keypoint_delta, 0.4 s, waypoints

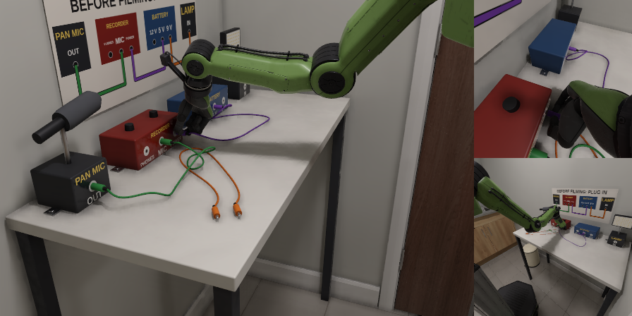R -148 393 1008, -47 86 -19, 38 39 84, 0, tips 16 38 105, 18 58 107, 6 45 62, -11 44 55. Base. Camera 419, -1 41 91, 100 2 0

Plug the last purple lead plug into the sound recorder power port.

R500500499501499501501499501t502508496i502491495m500500501r500500501 B500500500
